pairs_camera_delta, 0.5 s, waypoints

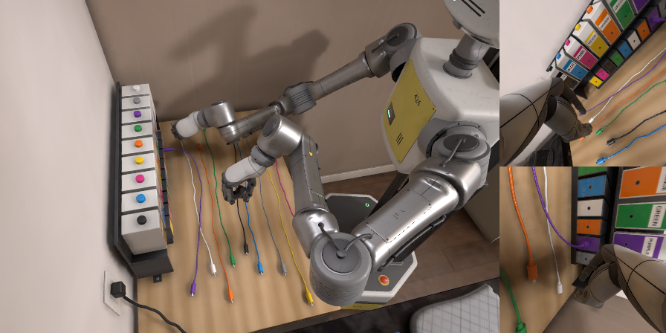R -253 -140 1213, -40 -16 90, -83 49 -27, 11, tips 15 31 134, 17 70 136, 7 47 80, -11 43 71. L -31 90 900, 2 79 61, 97 -16 17, 11, tips 15 -31 134, 17 -70 136, 7 -47 81, -11 -43 71. Base. Camera 966, 4 -61 -79

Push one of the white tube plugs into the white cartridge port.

R: position x=-13 y=-30 z=+18 rotation rx=-10.9 ry=+7.5 rz=+14.1 grip=+1 thumb thumb_x=+0 thumb_y=+0 thumb_z=+0 index index_x=+0 index_y=-1 index_z=-1 middle middle_x=-1 middle_y=+0 middle_z=+0 ring ring_x=+0 ring_y=+0 ring_z=+0 | L: position x=+0 y=+0 z=+0 grip=+1 thumb thumb_x=+0 thumb_y=+0 thumb_z=+0 index index_x=+0 index_y=-1 index_z=+0 middle middle_x=+0 middle_y=+1 middle_z=+0 ring ring_x=+0 ring_y=+0 ring_z=+0 | base forward=+0 left=+0 turn_left=+0.0
